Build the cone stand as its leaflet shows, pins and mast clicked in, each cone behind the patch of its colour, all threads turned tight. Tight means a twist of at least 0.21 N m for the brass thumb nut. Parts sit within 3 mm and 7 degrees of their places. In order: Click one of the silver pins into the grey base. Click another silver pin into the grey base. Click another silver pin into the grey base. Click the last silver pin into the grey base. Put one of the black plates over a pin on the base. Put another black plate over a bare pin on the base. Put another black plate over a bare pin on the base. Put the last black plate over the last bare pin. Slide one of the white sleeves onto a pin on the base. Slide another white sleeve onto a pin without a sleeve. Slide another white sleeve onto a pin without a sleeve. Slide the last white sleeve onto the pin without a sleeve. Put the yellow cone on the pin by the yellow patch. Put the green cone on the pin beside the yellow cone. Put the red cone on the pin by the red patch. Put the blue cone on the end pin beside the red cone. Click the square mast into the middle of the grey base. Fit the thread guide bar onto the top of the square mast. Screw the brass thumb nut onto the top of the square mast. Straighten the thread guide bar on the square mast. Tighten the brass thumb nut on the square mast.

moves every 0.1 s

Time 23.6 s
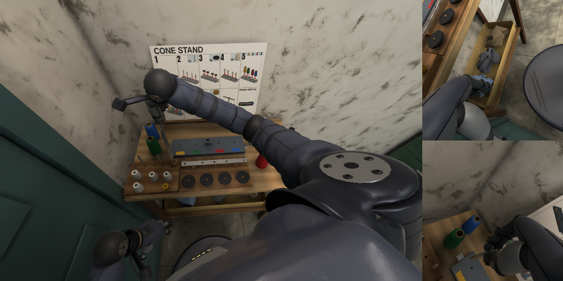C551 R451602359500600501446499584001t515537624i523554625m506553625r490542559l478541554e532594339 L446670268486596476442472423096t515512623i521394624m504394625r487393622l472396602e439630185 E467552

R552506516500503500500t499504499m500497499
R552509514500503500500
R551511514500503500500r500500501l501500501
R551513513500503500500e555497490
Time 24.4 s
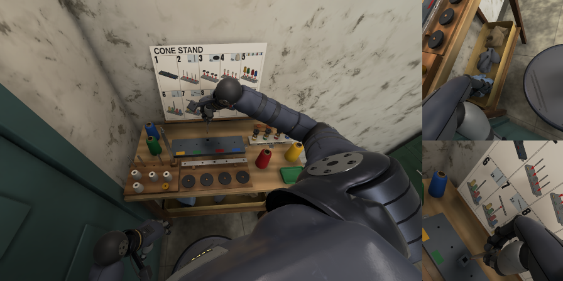C551 R495614369500600502455498589001t515537625i523554625m506553626r490542560l479541555e578594329 L446670268486596476442472423096t515512623i521394624m504394625r487393622l472396602e439630185 E467552

R550520509500503500500e550481475
R549522509500503499500
R548524508500503499500
R544526506501502500500
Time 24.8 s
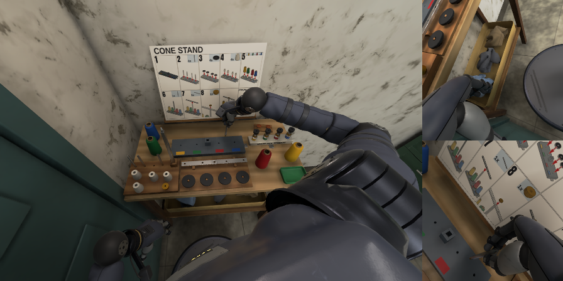C551 R513623373500600501458499591001t515537625i523554625m506553626r490542560l479541555e598583318 L446670268486596476442472423096t515512623i521394624m504394625r487393622l472396602e439630185 E467552

R539528505501502500500
R527527503
R513525502
R503517500i500499500
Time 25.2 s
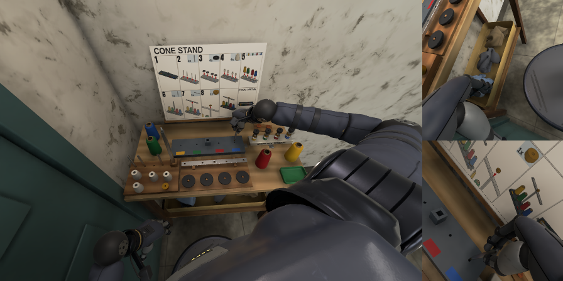C551 R526635374500600502460498592001t515537625i523554625m506553626r490542560l479541555e606574313 L446670268486596476442472423096t515512623i521394624m504394625r487393622l472396602e439630185 E467552

R500508500
hold
hold
hold
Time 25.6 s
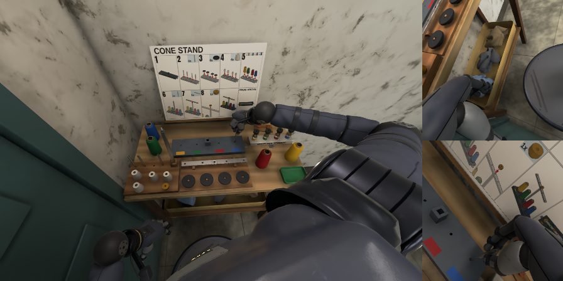C551 R526636374500600502460498592001t515537625i523554625m506553626r490542560l479541555e606576313 L446670268486596476442472423096t515512623i521394624m504394625r487393622l472396602e439630185 E467552

hold
R500500500
R500501500
R500502500
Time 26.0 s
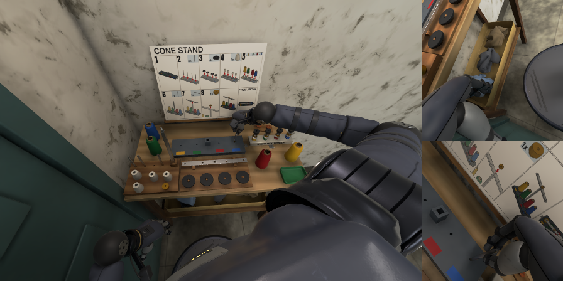C551 R526636374500600502460498592001t515537625i523554625m506553626r490542560l479541555e606576313 L446670268486596476442472423096t515512623i521394624m504394625r487393622l472396602e439630185 E467552

R500502500
R500502500
R500504500
R500505500
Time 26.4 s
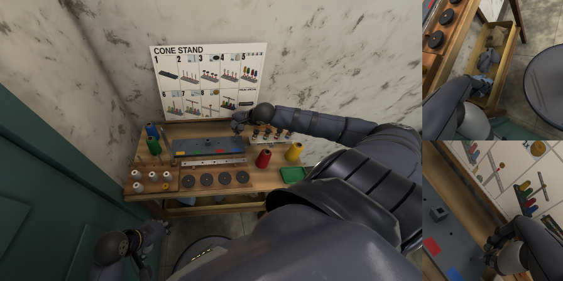C551 R526637375500600503460498592001t515537625i523554625m506553626r490542560l479541555e606577312 L446670268486596476442472423096t515512623i521394624m504394625r487393622l472396602e439630185 E467552

hold
R500503499t499505498m500497498
hold
Rr500500499l500500499
Ri500498500
R500500500
R500497500
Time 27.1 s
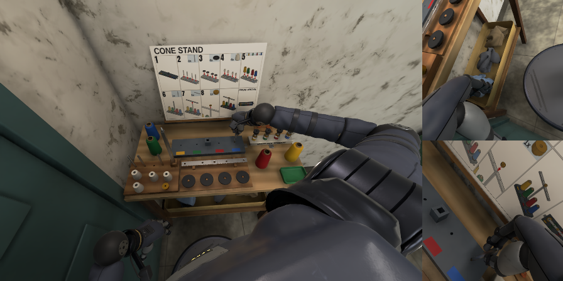C551 R525637375500600503460498592000t515538624i524554625m506552625r490542560l479541554e605578312 L446670268486596476442472423096t515512623i521394624m504394625r487393622l472396602e439630185 E467552

R500496500t499504499
R500495499i499499499
hold
Rm500498499r500500501l500500501
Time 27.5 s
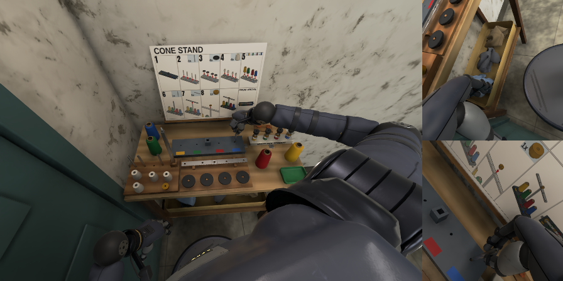C551 R525636374500600502460498592001t515537624i523554625m507552625r490542560l479541554e606576313 L446670268486596476442472423096t515512623i521394624m504394625r487393622l472396602e439630185 E467552

hold
hold
R500500502
R500501502
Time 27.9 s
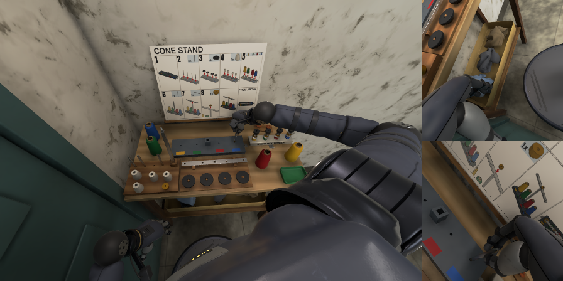C551 R525636375500600502460498592001t515537624i523554625m507553625r490542560l478541555e606577313 L446670268486596476442472423096t515512623i521394624m504394625r487393622l472396602e439630185 E467552

R500503501
R500504501
R500504501
R500503500
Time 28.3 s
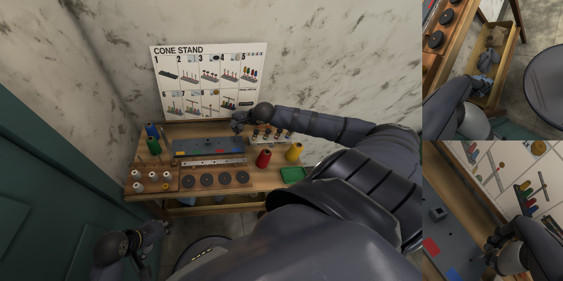C551 R525638375500600502460498592001t515538624i523554625m507553625r490542560l478541555e605578312 L446670268486596476442472423096t515512623i521394624m504394625r487393622l472396602e439630185 E467552

R500503499
R500503499
hold
R500501500
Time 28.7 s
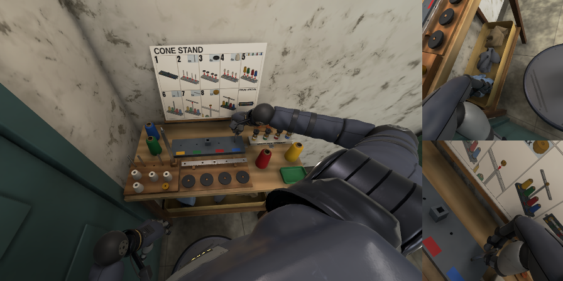C551 R525638375500600502460498592001t515538624i523554625m507552625r490542560l478541555e605579312 L446670268486596476442472423096t515512623i521394624m504394625r487393622l472396602e439630185 E467552

hold
hold
R500504499
R500507499
Ri500498499
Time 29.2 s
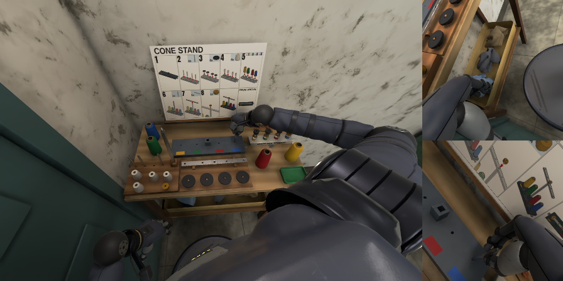C551 R525640375500600502460498592001t514538624i523554625m507552625r490542560l478541555e605579312 L446670268486596476442472423096t515512623i521394624m504394625r487393622l472396602e439630185 E467552

Rt500505498r500500499l500500499
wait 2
Rt500504499
Rt500501500i500499500m500499500
Rt500499500i500501500m500501500
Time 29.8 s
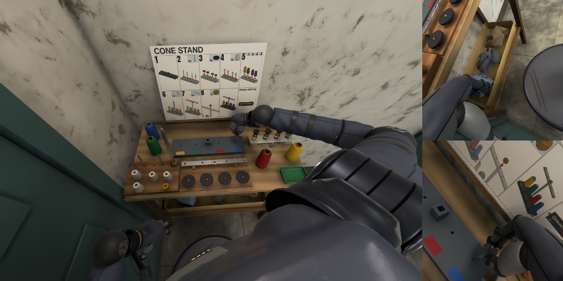C551 R525640375500600502460498592001t515537624i524554625m507552625r490542560l478541554e605580312 L446670268486596476442472423096t515512623i521394624m504394625r487393622l472396602e439630185 E467552

Rt500498500i500502500m500503500
Rt500497500i500504500m500504500
Rt500496500i500505500m500505500
Rt500488500i500512500m500515500r500500502l500500502
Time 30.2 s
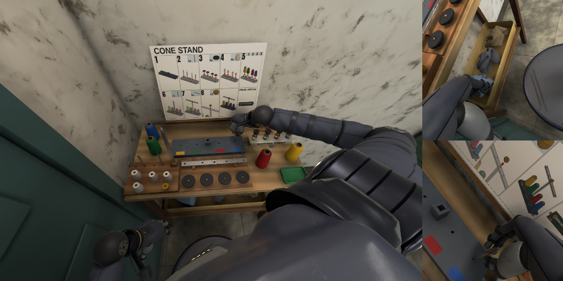C551 R525640375500600502460498592010t515533624i524559625m507557625r490542560l478541554e605580312 L446670268486596476442472423096t515512623i521394624m504394625r487393622l472396602e439630185 E467552

Rt500481500i500519500m500521500r500500503
Rt500482501i500519501m500520501r499500503
Rt500489500l500500502
Ri500505500r500500502
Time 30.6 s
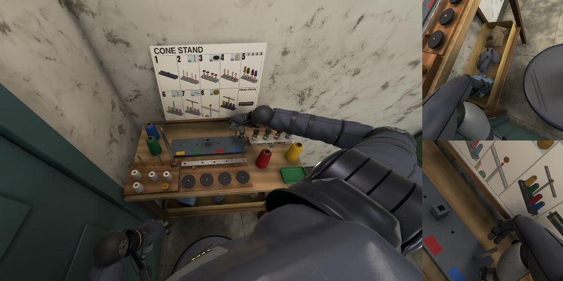C551 R525640375500600502460498592050t514514624i524580626m507579625r490541563l478541557e605580312 L446670268486596476442472423096t515512623i521394624m504394625r487393622l472396602e439630185 E467552

Rr500500502
Rl500500501
Rr500499501
R500500499r500499501
R500501498l501499501
R500502498r500499501
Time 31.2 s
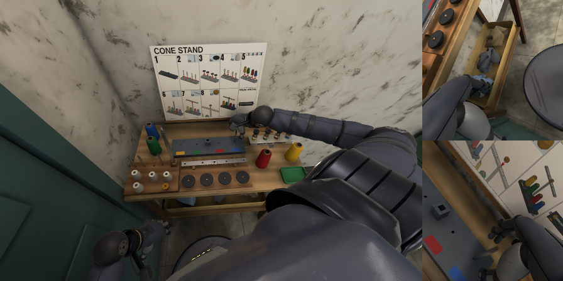C551 R525640374501600502460498592052t514514624i524580625m507580626r490541565l478540558e605580312 L446670268486596476442472423096t515512623i521394624m504394625r487393622l472396602e439630185 E467552

R499505497r500500501
R499508496499500501500
R500511496l500499501
R500512496499500500500
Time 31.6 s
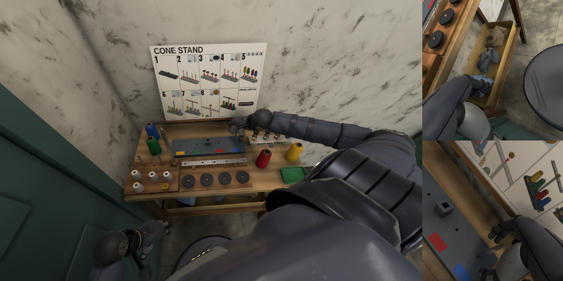C551 R525643373500600501460499592052t514514624i524580625m507580626r490540566l479540559e605581311 L446670268486596476442472423096t515512623i521394624m504394625r487393622l472396602e439630185 E467552

R499514495
R499514495
R500514495
R500513496499500500500
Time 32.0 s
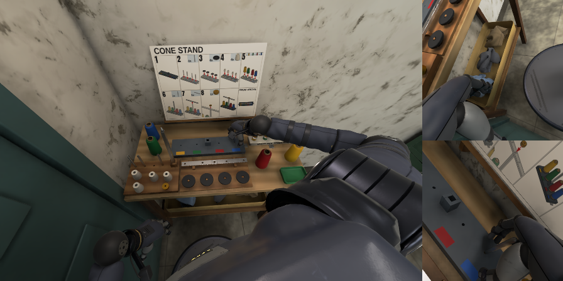C551 R525649371500600501460499592052t515514624i524580625m507580626r490540566l478539560e604585309 L446670268486596476442472423096t515512623i521394624m504394625r487393622l472396602e439630185 E467552

R499512497
R499511499
R501511500
R502512500
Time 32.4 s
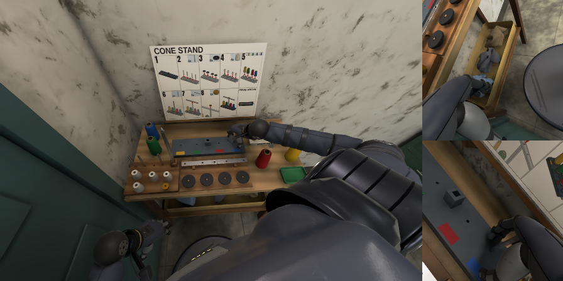C551 R525653371500600500460499592052t515514624i524580625m507580626r490540566l478539560e603588308 L446670268486596476442472423096t515512623i521394624m504394625r487393622l472396602e439630185 E467552

R503514499
R503513500
hold
hold
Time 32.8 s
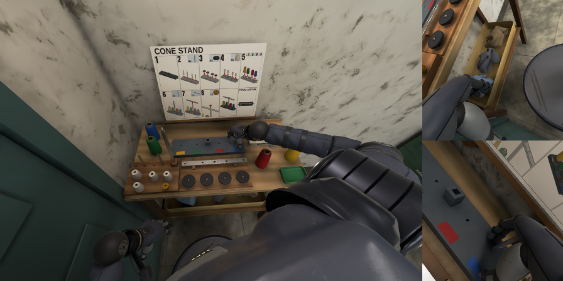C551 R525655372499600502460498591052t515514624i524580625m507580626r490540566l478539560e603589308 L446670268486596476442473423096t515512623i521394624m504394625r487393622l472396602e439630186 E467552

hold
R502499501t500504500i500496500m500495500
R502485503t500512500i500488500m500488500
R501468507i500488500m500488500
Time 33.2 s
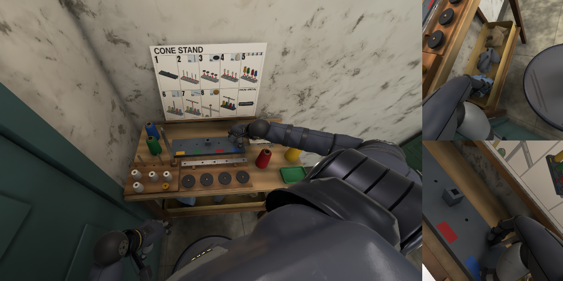C551 R526652371500600500460500592042t515518624i524575625m507575626r490540566l478539560e603587308 L446670268486596476442472423096t515512623i521394624m504394625r487393622l472396602e439630185 E467552

R500456507t500511500i500488500m500489500
R499453506t500508500i500495500
R498453506t500503500i500496500
R494451507i500499500
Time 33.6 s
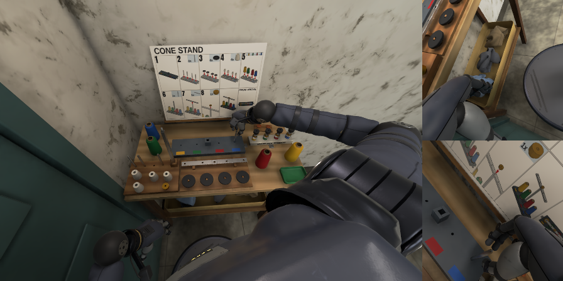C551 R525633375500600500460500592020t515529624i524565625m507564626r490540566l478539560e606575314 L446670268486596476442472423096t515512623i521394624m504394625r487393622l472396602e439630186 E467552

R487450507t501503499i499497499m500497499r500500499l501501499
R476453508t500502500i500499500m499500500r500500499l501500500
R465460508t501503499i500498499m500498499l500500499
R456468508t500504499i500498500m500498499r500500497l500500498
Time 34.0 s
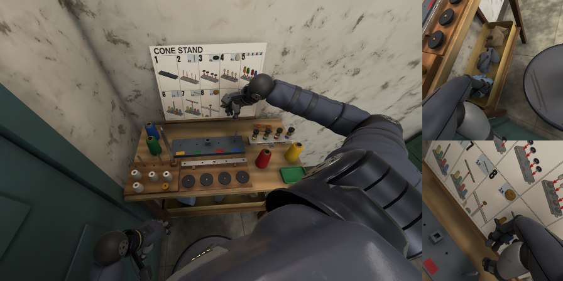C551 R518615377500600500460500592017t515531624i524563625m506563625r490540566l479539559e598579321 L446670268486596476442472423096t515512623i521394624m504394625r487393622l472396602e439630185 E467552

R451475507t500499500i500501500m500501500r500500501l500500501
R447481504t500498501i500502501r500500501l500500501
R445486501
R444491496
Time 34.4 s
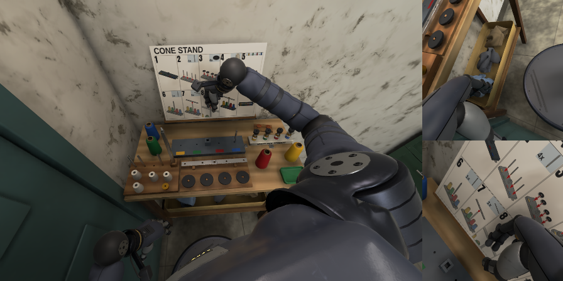C551 R497606379500600499460500591017t515531624i524563625m506563625r490540566l478539559e574590334 L446670268486596476442472423096t515512623i521394624m504394625r487393622l472396602e439630185 E467552

R445495493501499500500
R446500490500498501500
R446503487500497501500
R447505483500497500500
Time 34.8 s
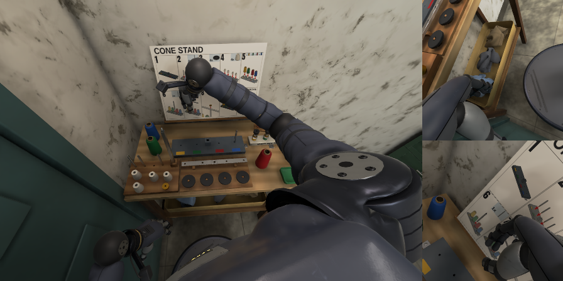C551 R470604375500600499457500590018t515530624i524564626m506563625r490540566l478539559e551593339 L446670268486596476442472423096t515512623i521394624m504394625r487393622l472396602e439630185 E467552

R449507479501497500500
R451510476501496500500
R452513474500495501500
R454515472500495501500
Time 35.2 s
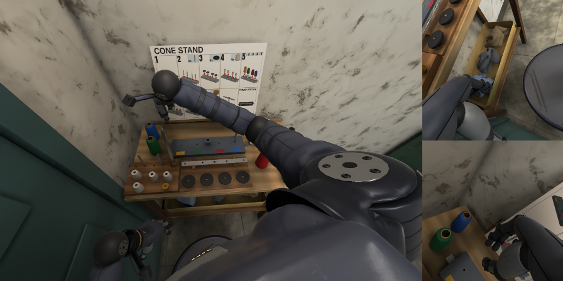C551 R451608367500600500453500588018t515530624i524564626m506563625r490540566l478539559e533596338 L446670268486596476442472423096t515512623i521394624m504394625r487393622l472396602e439630185 E467552

R457517470500495500500e467505491
R459519468500496500500e470506489
R462522467500496501500e472508485
R466527466500497501500e476511483
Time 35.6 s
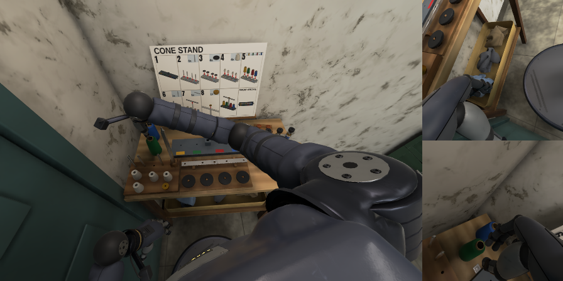C551 R431617352500600500446500584018t515530624i524564626m506563625r490540566l478539559e519599333 L446670268486596476442472423096t515512623i521394624m504394625r487393622l472396602e439630185 E467552

R471531468500498500500
R479532476500498500500
R488528486
R496517494
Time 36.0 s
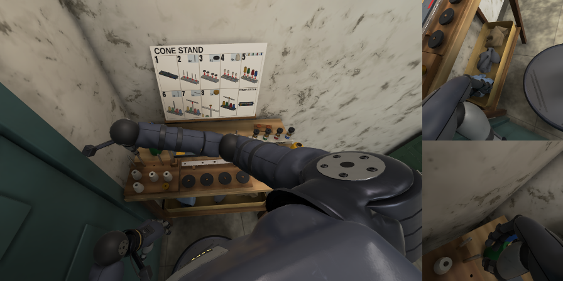C551 R422628342500600500444500583018t515530624i524564626m506563625r490540566l478539559e513604326 L446670268486596476442472423096t515512623i521394624m504394625r487393622l472396602e440630185 E467552

hold
hold
hold
R500505499
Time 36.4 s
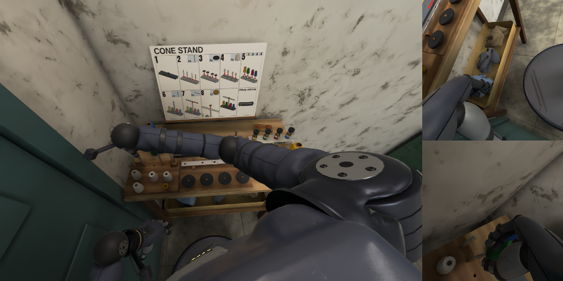C551 R421631341500600500444500583018t515530624i524564626m506563625r490540566l478539559e513604326 L446670268486596476442472423096t515512623i521394624m504394625r487393622l472396602e439630185 E467552

R500511499
R500517499
R500519500
R500517500
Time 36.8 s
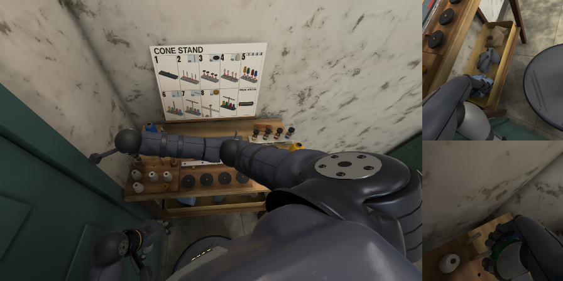C551 R421637341500600500444500583018t515530624i524564626m506563625r490540566l478539559e514607324 L446670268486596476442472423096t515512623i521394624m504394625r487393622l472396602e439630185 E467552

R500513500
R500507500
hold
hold
Rt500504500i500495500m500496500
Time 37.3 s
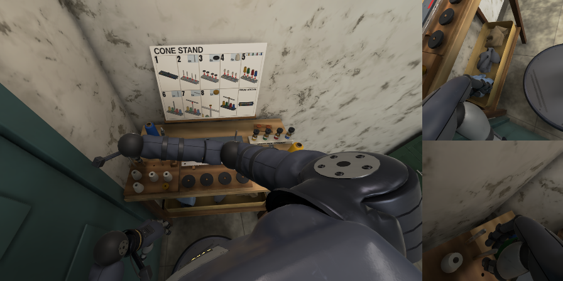C551 R421641341500600500444500583018t515530624i524564626m506563625r490540566l478539559e515608323 L446670268486596476442472423096t515512623i521394624m504394625r487393622l472396602e439630185 E467552

Rt500505500i500494500m500495500
Rt500505500i500494500m500495500
Rt500504500i500494500m500495500
Rt500504500i500494500m500495500
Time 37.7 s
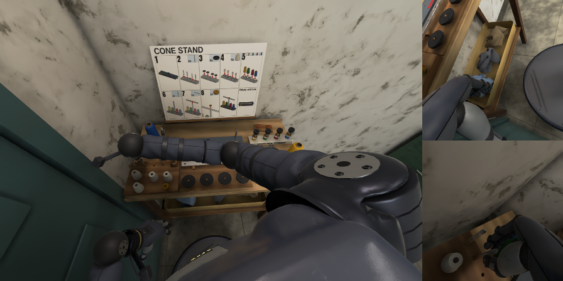C551 R421641341500600500444500583008t515535624i524557626m506558625r490540566l478539559e515608323 L446670268486596476442472423096t515512623i521394624m504394625r487393622l472396602e439630185 E467552

Rt500504500i500494499m500495500
Rt500501500m500499500
Rt500504499i499498499m500498499r500500499l501500499
R501499500t500505498m500498498r500500497l501500497
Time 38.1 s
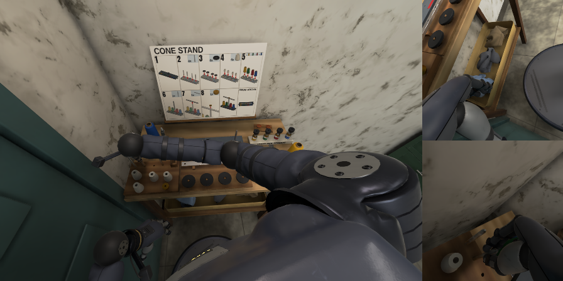C551 R421641341500600500444500583001t515537625i524552625m506555626r490540566l478539559e515608323 L446670268486596476442472423096t515512623i521394624m504394625r487393622l472396602e439630185 E467552

R501491500t500506498m500497498
R500481500i500498500m500497499r500500497
R500469502t500504499r500501498l500501498
R503462504r500501498e496485512
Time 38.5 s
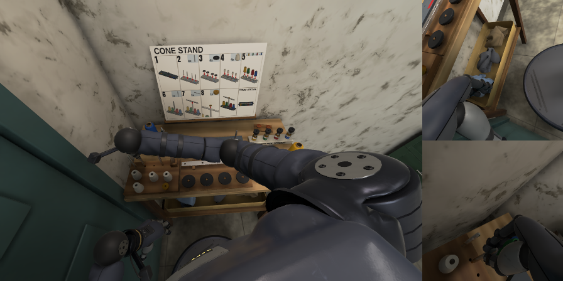C551 R421634341500600500444500583000t515538624i524552626m507555626r490540562l479539556e514606325 L446670268486596476442472423096t515512623i521394624m504394625r487393622l472396602e439630185 E467552

R509456511e500482517
R516455520t500505498i499498499e506482518
R524461527t500506498m499496498r500500499l500500499e514485518
R532469531i499498499e523488518
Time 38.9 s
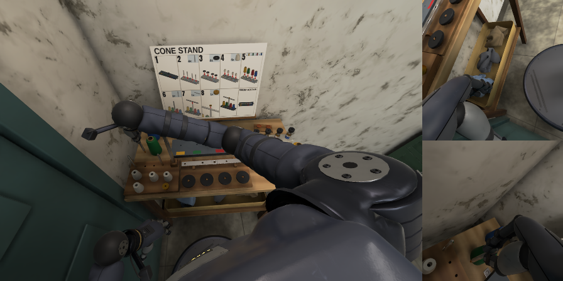C551 R427616349500600500444500583000t515538624i524552625m506555626r490541561l479540555e516599332 L446670268486596476442472423096t515512623i521394624m504394625r487393622l472396602e440630185 E467552

R539479531500502500500r500501498e531492516
R544486530500504500500
R547494527500508500500
R549499525501511500500
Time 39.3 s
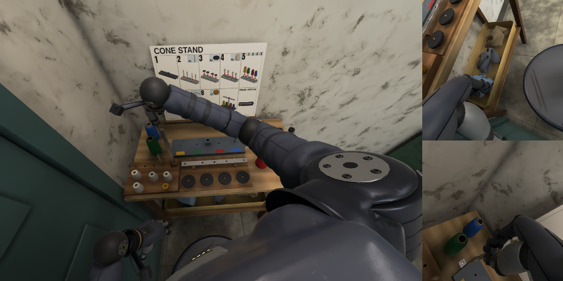C551 R446609362499600500449500586000t515538624i523551625m506555625r490542559l478540554e531596337 L446670268486596476442472423096t515512623i521394624m504394625r487393622l472396602e439630185 E467552

R550504521501514500500t500504499
R551508518501517499500r500500501
R552511515501518499500i500499500
R552513512501518499500t500505499e539503493
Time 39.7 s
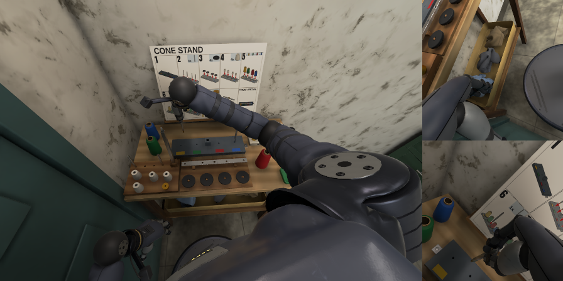C551 R465611369500600502468498595000t515538624i523551625m506554625r490542560l478540554e547599336 L446670268486596476442472423096t515512623i521394624m504394625r487393622l472396602e439630185 E467552

R552516509501516499500e542501491
R551518507500513499500
R550521505500509500500
R548524503500506500500
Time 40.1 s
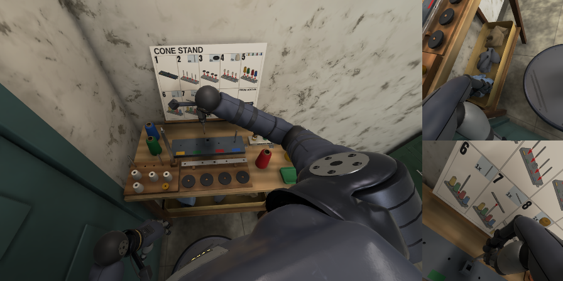C551 R490620373501600503490498599000t515538624i524552626m506554625r490542560l478540554e567599330 L446670268486596476442472423096t515512623i521394624m504394625r487393622l472396602e439630185 E467552

R544528500500504499500
R537531499t499505498i499498499
R522529499
R508524500
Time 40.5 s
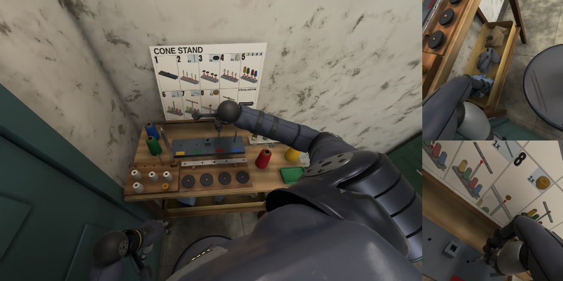C551 R505632373501600502494498600000t515538624i523551625m506554625r490542560l478540554e582598322 L446670268486596476442472423096t515512623i521394624m504394625r487393622l472396602e439630185 E467552

R501514500
hold
R500500500
hold
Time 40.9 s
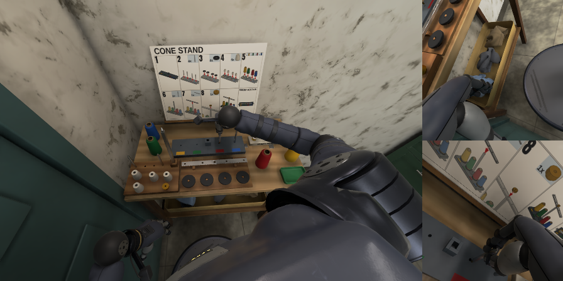C551 R505636373501600502494498600000t515538624i523551625m506554625r490542560l478540554e583599321 L446670268486596476442472423096t515512623i521394624m504394625r487393622l472396602e439630185 E467552

hold
R499500500501500502500
R500499500502500503500
R501499499502500503500
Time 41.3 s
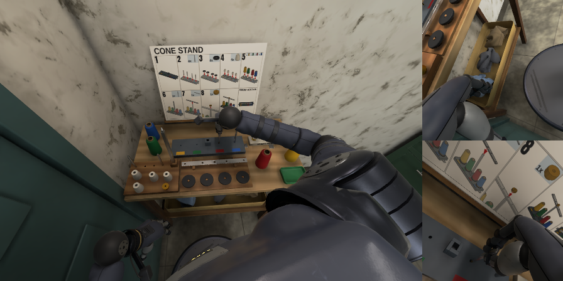C551 R505636373499600504494496600000t515538624i523551625m506554625r490542560l478540554e584598320 L446670268486596476442472423096t515512623i521394624m504394625r487393622l472396602e439630185 E467552

R501500499502500502500
hold
hold
hold
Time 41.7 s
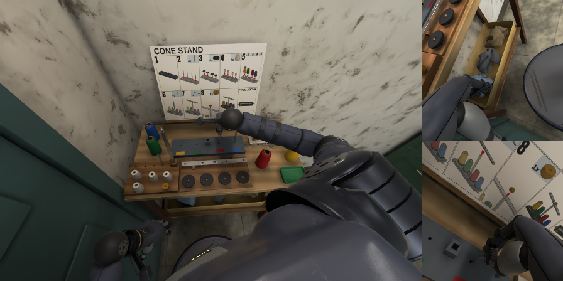C551 R505636373497600506494494600000t515538624i523551625m506554625r490542560l478540554e585598320 L446670268486596476442472423096t515512623i521394624m504394625r487393622l472396602e439630185 E467552

R500500500
R499501500
R499502500
R500503500
